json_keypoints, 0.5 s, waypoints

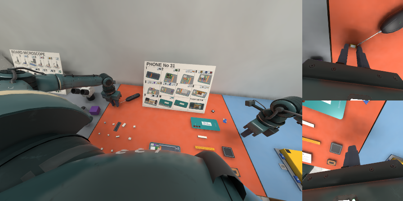R 499 -255 94, 1 0 -100, 80 -60 1, 0. L 390 477 19, 1 0 -100, 24 -97 0, 23. Base. Head 28 47. Camera 99 38 558, 60 32 -73, 47 -88 0
{"right": {"points": [497.2, -255.0, 214.4, 490.6, -248.6, 94.4, 506.5, -260.7, 94.5]}, "left": {"points": [389.0, 477.1, 138.7, 394.8, 456.4, 18.8, 384.6, 498.1, 18.7]}, "base": [0.0, 0.0, 0.000], "head": [0.494, 0.820]}

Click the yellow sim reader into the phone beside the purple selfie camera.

{"right": {"points": [497.0, -254.9, 214.2, 490.4, -248.5, 94.2, 506.3, -260.6, 94.3]}, "left": {"points": [388.9, 476.6, 133.7, 395.2, 456.0, 13.7, 385.0, 497.8, 13.8]}, "base": [-0.1, -0.2, 0.000]}
